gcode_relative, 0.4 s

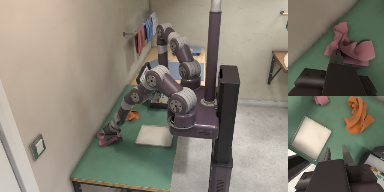R 323 -325 171, 31 28 -91, 66 -75 -1, 38. L 565 -12 43, 55 -15 -82, -69 -64 -34, 2. Base. Camera -45 1204 1040, 24 -85 -47, -97 -24 -6

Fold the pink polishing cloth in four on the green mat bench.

T1 G91 G1 X2.1 Y21.5 Z2.2 A2.1 B-2.5 C3.5 S38.4
T2 G91 G1 X-5.6 Y4.8 Z23.4 A-2.2 B3.9 C-2.4 S0.0
